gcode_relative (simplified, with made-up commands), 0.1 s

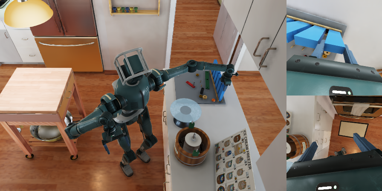R 390 -380 372, 42 0 -91, -32 -94 -15, 110. L 380 711 162, 0 0 -100, 77 -64 0, 54. Base. Camera 985 -680 1507, -53 43 -73, 64 77 0

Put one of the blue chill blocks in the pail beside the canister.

T2 G91 G1 X0.4 Y-0.6 Z9.0 A0.0 B0.0 C-0.2 S46.7
